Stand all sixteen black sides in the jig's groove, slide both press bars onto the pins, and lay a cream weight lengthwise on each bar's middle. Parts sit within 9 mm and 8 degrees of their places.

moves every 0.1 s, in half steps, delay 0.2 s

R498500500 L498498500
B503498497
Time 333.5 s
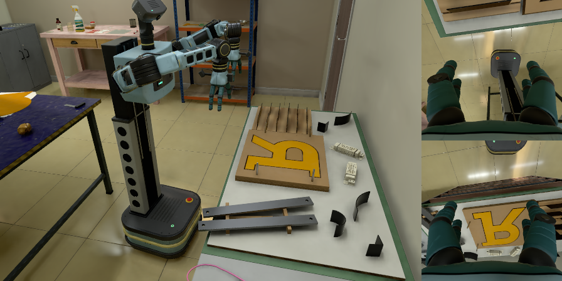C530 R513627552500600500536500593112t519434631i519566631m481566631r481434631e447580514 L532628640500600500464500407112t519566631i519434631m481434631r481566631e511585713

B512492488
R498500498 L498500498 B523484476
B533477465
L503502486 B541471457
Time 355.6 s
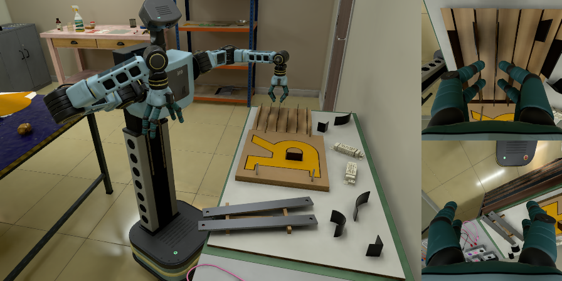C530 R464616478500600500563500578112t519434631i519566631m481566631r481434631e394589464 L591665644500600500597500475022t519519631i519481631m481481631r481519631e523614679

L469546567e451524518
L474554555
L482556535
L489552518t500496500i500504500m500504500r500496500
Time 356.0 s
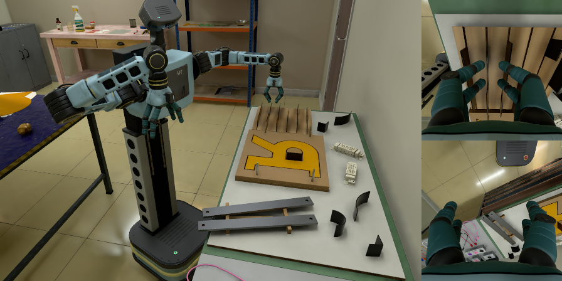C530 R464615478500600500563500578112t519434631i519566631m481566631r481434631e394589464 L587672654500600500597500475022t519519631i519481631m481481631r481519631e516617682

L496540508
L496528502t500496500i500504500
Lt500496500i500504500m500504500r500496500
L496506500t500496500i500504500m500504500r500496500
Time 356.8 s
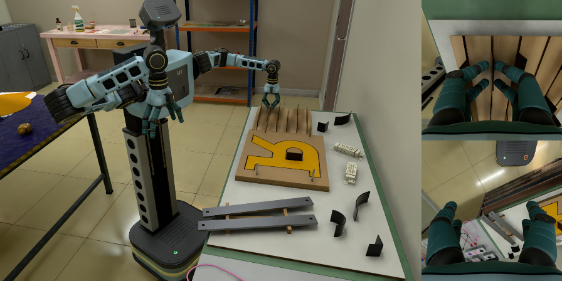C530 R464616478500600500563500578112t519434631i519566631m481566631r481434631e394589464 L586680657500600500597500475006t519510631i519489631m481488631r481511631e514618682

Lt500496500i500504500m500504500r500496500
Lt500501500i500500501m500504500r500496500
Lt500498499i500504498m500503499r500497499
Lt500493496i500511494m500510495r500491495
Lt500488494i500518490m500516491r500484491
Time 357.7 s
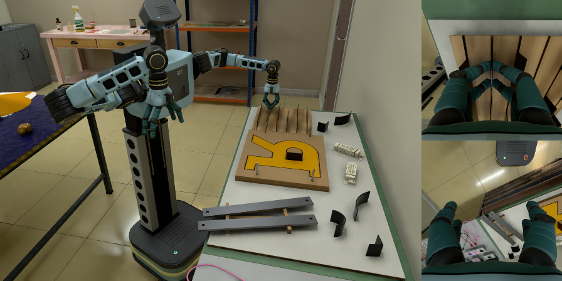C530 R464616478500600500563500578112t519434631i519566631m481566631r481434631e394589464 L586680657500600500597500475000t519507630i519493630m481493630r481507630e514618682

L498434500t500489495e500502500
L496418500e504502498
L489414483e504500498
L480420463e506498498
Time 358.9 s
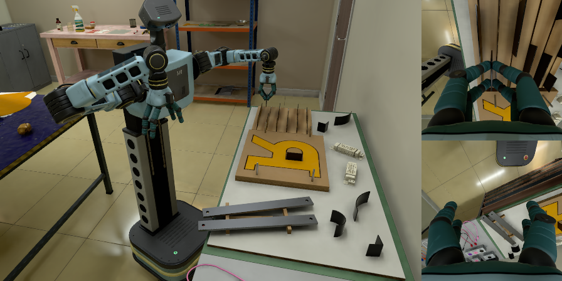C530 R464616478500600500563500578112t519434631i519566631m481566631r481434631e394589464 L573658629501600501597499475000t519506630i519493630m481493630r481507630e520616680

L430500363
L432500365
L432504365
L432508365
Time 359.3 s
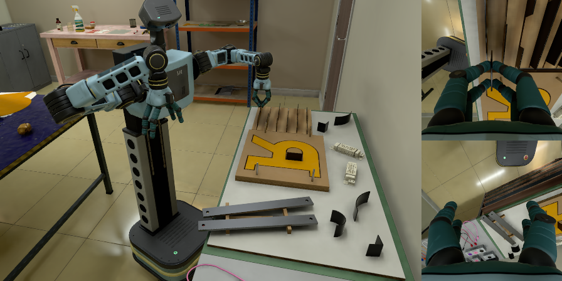C530 R464616478500600500563500578112t519434631i519566631m481566631r481434631e394589464 L563658607501600501597499475000t519506630i519493630m481493630r481507630e532610674

L436520373
L441534387
L456552418
L470566453e532490447
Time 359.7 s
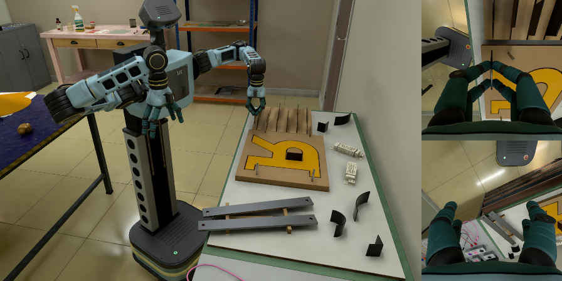C530 R464616478500600500563500578112t519434631i519566631m481566631r481434631e394589464 L553659586501600501597500475000t519506630i519493630m481493630r481507630e546602659

L485568479
L492558494
L498540498
L498524500
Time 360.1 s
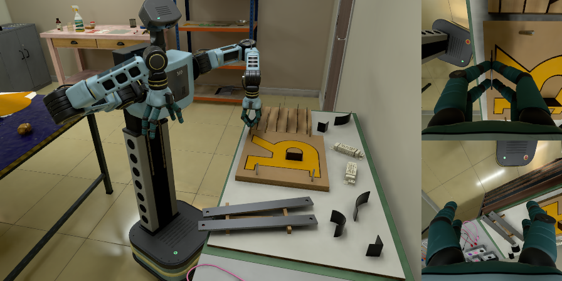C530 R464616478500600500563500578112t519434631i519566631m481566631r481434631e394589464 L549669577500600501597500475000t519506630i519493630m481493630r481507630e550601652

hold
hold
hold
hold
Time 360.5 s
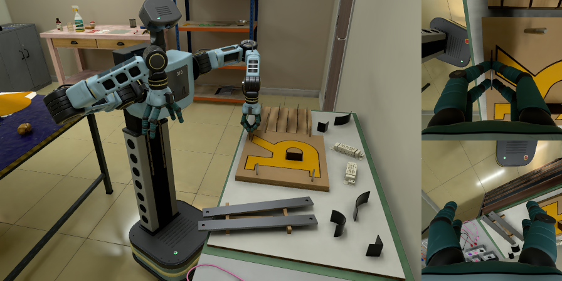C530 R464616478500600500563500578112t519434631i519566631m481566631r481434631e394589464 L548673577500600500597500475000t519506630i519493630m481493630r481507630e551601652

hold
hold
L500500502
L500500504
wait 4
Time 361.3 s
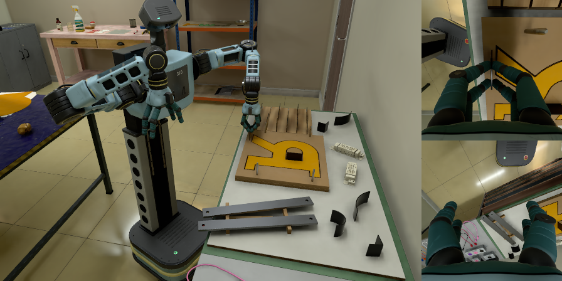C530 R464616478500600500563500578112t519434631i519566631m481566631r481434631e394589464 L549674577500600500597500475000t519506630i519493630m481493630r481507630e551602652

L500498500500498500500
L506498500
L510498500
L512498501
L512498499
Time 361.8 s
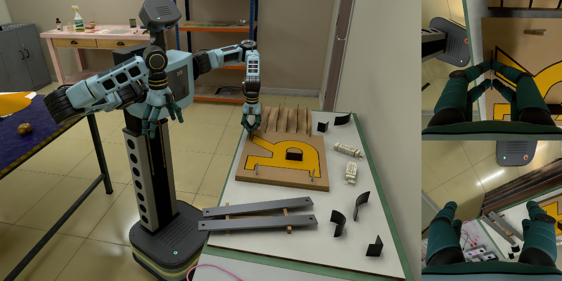C530 R464616478500600500563500578112t519434631i519566631m481566631r481434631e394589464 L549674577500600500597500476000t519506630i519493630m481493630r481507630e551601652

L508502498
L504508500
L500512502
L500514502
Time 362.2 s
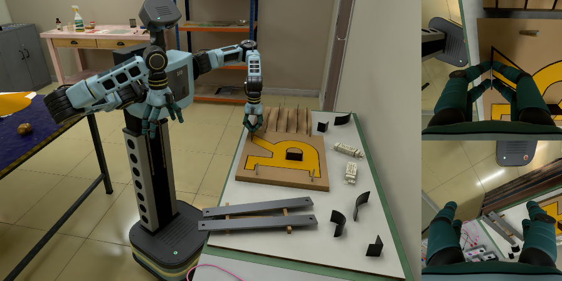C530 R464616478500600500563500578112t519434631i519566631m481566631r481434631e394589464 L551674577500600500597500476000t519506630i519493630m481493630r481507630e551602652

L500514502
L498514502
L498514500
L498514500
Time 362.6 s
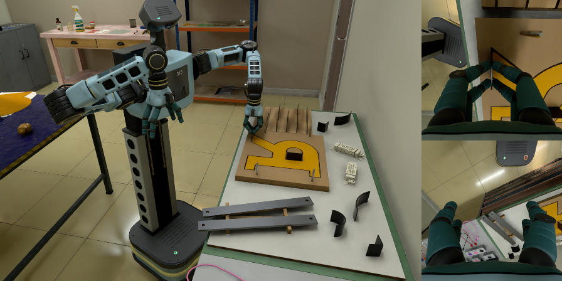C530 R464616478500600500563500578112t519434631i519566631m481566631r481434631e394589464 L551676577500600500597500476000t519506630i519493630m481493630r481507630e551602651

Lt500490496i500516492m500517490r500482490
L498506502
hold
hold
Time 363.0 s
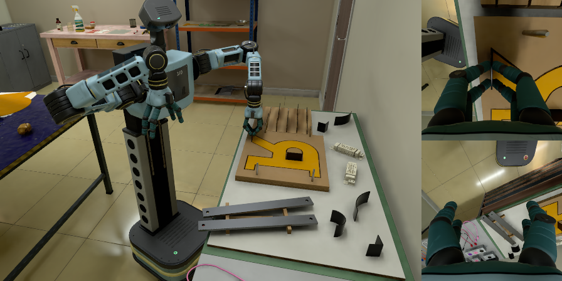C530 R464616478500600500563500578112t519434631i519566631m481566631r481434631e394589464 L551678577500600500597500476000t519506630i519493630m481493630r481507630e551603651

hold
Lt500494498i500510496m500511495r500489495
Lt500499499i500502499m500502499r500498499
Lt500502500i500498500m500498500r500502500
Lt500504500i500496500m500496500r500504500
Lt500507500i500494500m500494500r500506500
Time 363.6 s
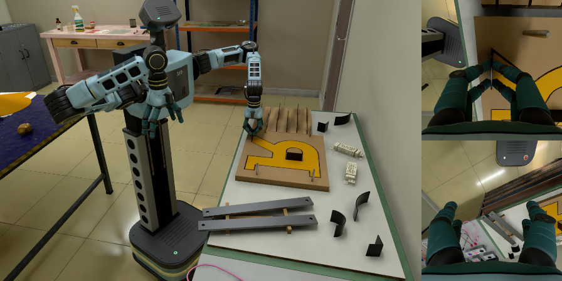C530 R464616478500600500563500578112t519434631i519566631m481566631r481434631e394589464 L551678577500600500597500476000t519508630i519491631m481492630r481508630e551603651

Lt500507500i500494500m500493500r500507500
Lm500496500r500505500
Lm500498501r500503501
L500496500t500503501i500497501m500497501r500503501
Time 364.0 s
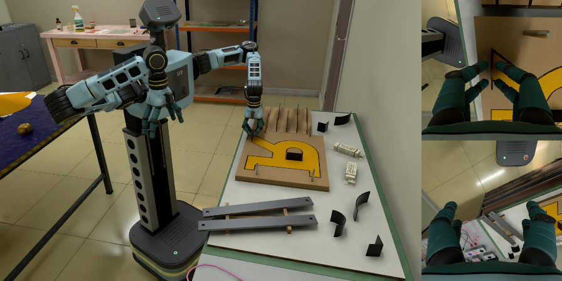C530 R464616478500600500563500578112t519434631i519566631m481566631r481434631e394589464 L551678577500600500597500476013t519515630i519485631m481485630r481514630e551603651

L500488502
L500474502t500503500i500497500m500497500r500503500
L498456502t500502500
L502438510i500498500m500498500
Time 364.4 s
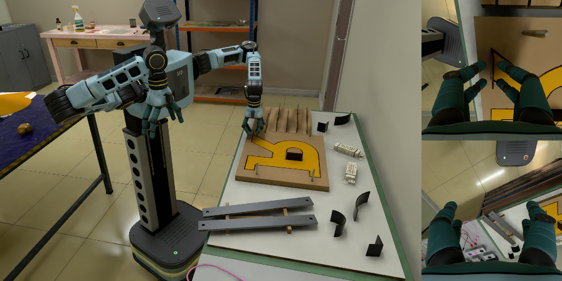C530 R464616478500600500563500578112t519434631i519566631m481566631r481434631e394589464 L551677577500600500597500476019t519518631i519483631m481483631r481517631e551602651

L509426530
L519430559
L532448588
L537470604
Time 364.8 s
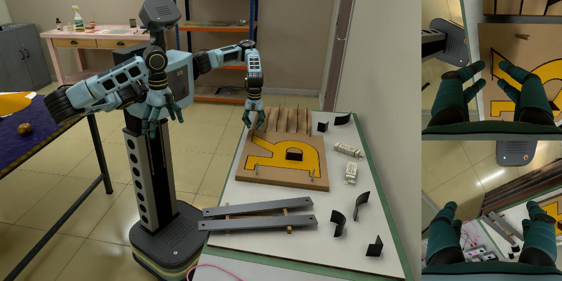C530 R464616478500600500563500578112t519434631i519566631m481566631r481434631e394589464 L553666581500600500597500476021t519519631i519481631m481481631r481519631e548602657

L537486604
L532496590502502500500
L525502567
L516506547
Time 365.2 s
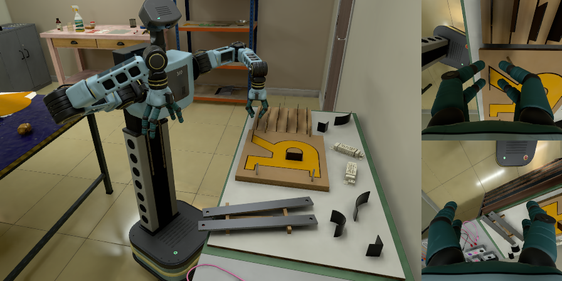C530 R464616478500600500563500578112t519434631i519566631m481566631r481434631e394589464 L559662596500600499597500476022t519519631i519481631m481481631r481519631e536608670

L509506528
L503506516
hold
hold
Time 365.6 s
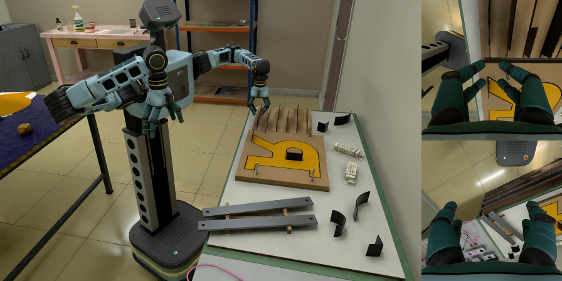C530 R464616478500600500563500578112t519434631i519566631m481566631r481434631e394589464 L561663602500600500597500475022t519519631i519481631m481481631r481519631e532609673

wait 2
L504500506
L511502513
L523508525
L536514540
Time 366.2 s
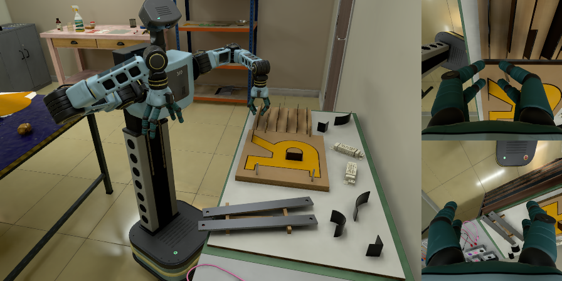C530 R464616478500600500563500578112t519434631i519566631m481566631r481434631e394589464 L561664603500600500597500475022t519519631i519481631m481481631r481519631e532610674

L552522554
L561530565e479514511
L559544563
L550554554
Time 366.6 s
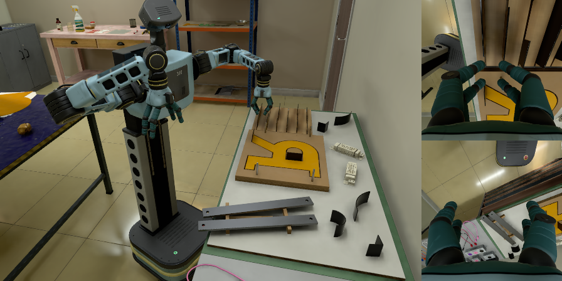C530 R464616478500600500563500578112t519434631i519566631m481566631r481434631e394589464 L568666609499600500597501475022t519519631i519481631m481481631r481519631e529611676

L532558535
L515554521t500495500i500505500m500505500r500495500
L504544508
L500530504t500495500i500505500m500505500r500495500
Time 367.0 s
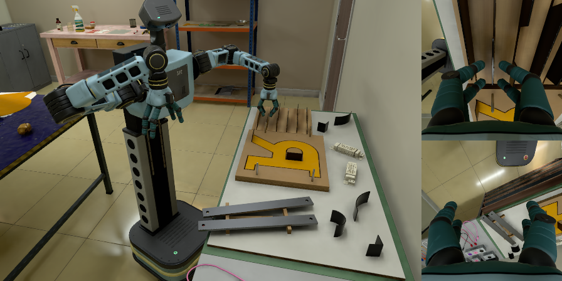C530 R464616478500600500563500578112t519434631i519566631m481566631r481434631e394589464 L576675618499600500597501475021t519519631i519481631m481481631r481519631e528612676

L498518502t500495500i500505500m500505500r500495500
L498508500t500495500i500505500m500505500r500495500
Lt500495500i500505500m500505500r500495500
Lt500495500i500505500m500505500r500495500
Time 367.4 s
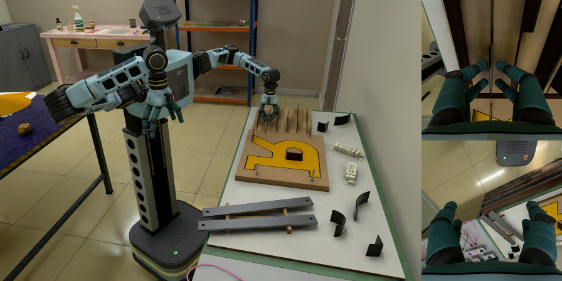C530 R464616478500600500563500578112t519434631i519566631m481566631r481434631e394589464 L576680618500600500597500475009t519512631i519487631m481487631r481513631e528611676

Lt500495500i500505500m500505500r500495500
Lt500497500i500505500m500505500r500495500
Lt500496498i500508497m500507497r500493497
Lt500491495i500515492m500514492r500487493
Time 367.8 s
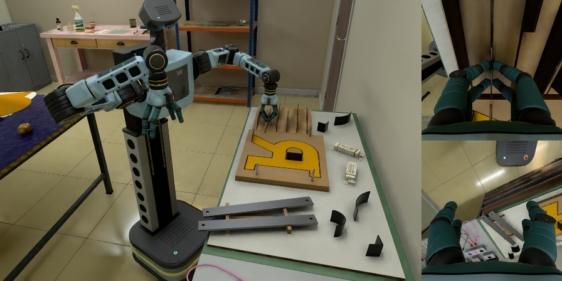C530 R464616478500600500563500578112t519434631i519566631m481566631r481434631e394589464 L576680618500600500597500475000t519508632i519491632m481491632r481508632e528611676

Lt500487493i500520489m500519489r500481489
L498498500i500518489
L498490500t500488494r500483490
L498478500
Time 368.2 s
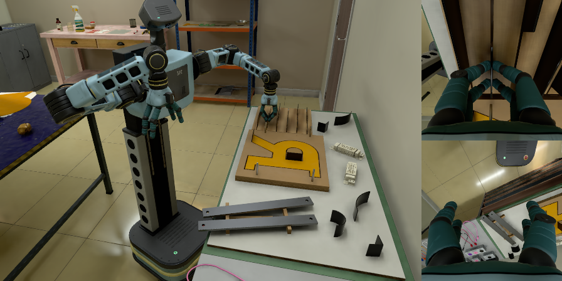C530 R464616478500600500563500578112t519434631i519566631m481566631r481434631e394589464 L576680618500600500597500475000t519507631i519493631m481493631r481507631e528611676

L498464502t500489494
L498450502
L498432502
L496418496
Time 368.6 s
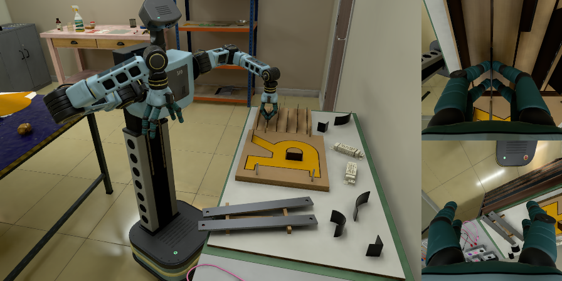C530 R464616478500600500563500578112t519434631i519566631m481566631r481434631e394589464 L576676618500600500597500475000t519506630i519493631m481493631r481507630e527612676

L489416479
L478424457
L463442424
L453460396
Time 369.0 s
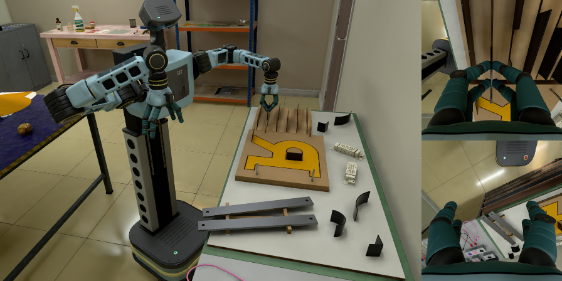C530 R464616478500600500563500578112t519434631i519566631m481566631r481434631e394589464 L575663615500600500597500475000t519506630i519493631m481493631r481507630e528611676

L443478377
L438490369
L436498365e576454415
L436500363
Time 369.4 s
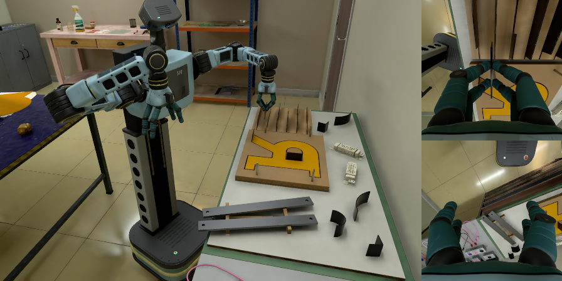C530 R464616478500600500563500578112t519434631i519566631m481566631r481434631e394589464 L567658597500600501597500475000t519506630i519493631m481493631r481507630e539605668

L436500365
L436500365
L436500365
L436500363e544458358
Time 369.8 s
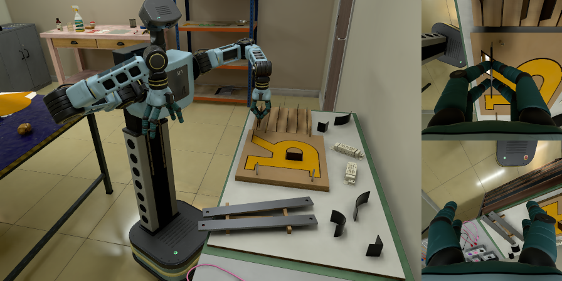C530 R464616478500600500563500578112t519434631i519566631m481566631r481434631e394589464 L558658575500600501597500475000t519506630i519493631m481493631r481507630e551597651

L436500363
L436500363
L436504363
L436510365
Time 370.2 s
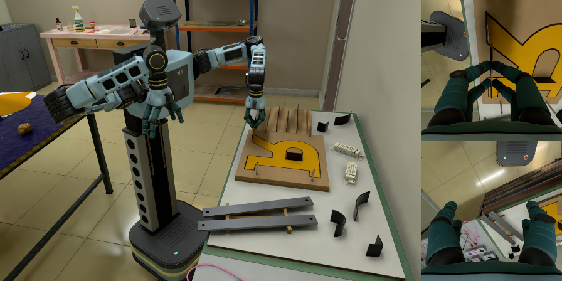C530 R464616478500600500563500578112t519434631i519566631m481566631r481434631e394589464 L548658553500600502597500475000t519506630i519493631m481493631r481507630e557591628

L442522375
L449538394
L465556426
L480568459
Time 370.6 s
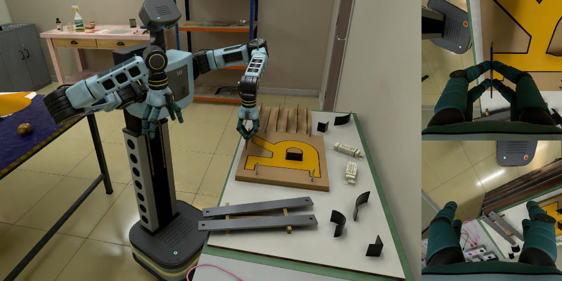C530 R464616478500600500563500578112t519434631i519566631m481566631r481434631e394589464 L539661533500600502597501475000t519506630i519493631m481493631r481507630e557591605

L493566484
L498554496
L500536500
L500520502
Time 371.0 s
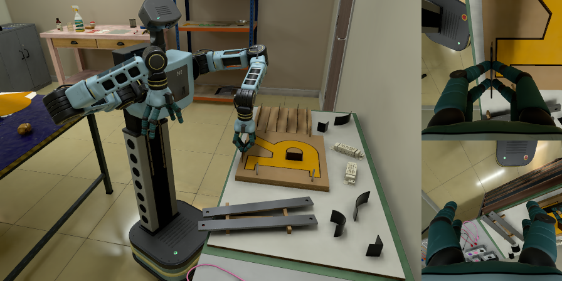C530 R464616478500600500563500578112t519434631i519566631m481566631r481434631e394589464 L536671527500600501597501475000t519506630i519493631m481493631r481507630e556596598

L500510502
hold
hold
hold
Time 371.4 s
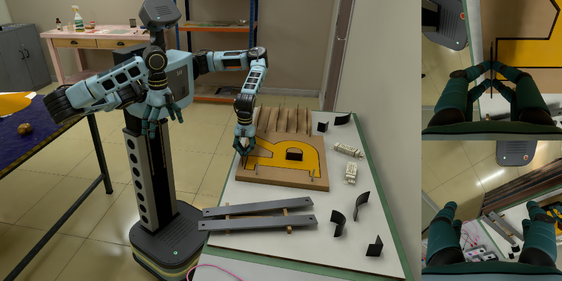C530 R463616478500600500563500578112t519434631i519566631m481566631r481434631e394589464 L536674527500600500597500475000t519506630i519493631m481493631r481507630e556597598

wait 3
L504500502
L508502502
L512502503
L512504503
L508508502
